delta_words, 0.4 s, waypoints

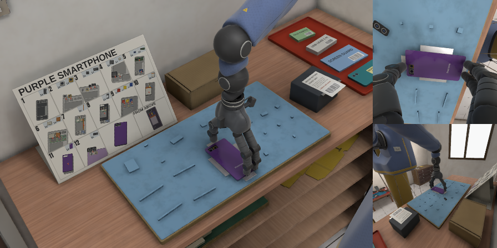R 55 977 920, -3 100 -2, 62 0 -79, 135, tips 0 -80 177, 15 78 178, -15 78 178. Camera 1034, -5 68 73, 100 8 0

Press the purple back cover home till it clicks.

R left 1 near 1 close 28t500511500i500480500m500483500
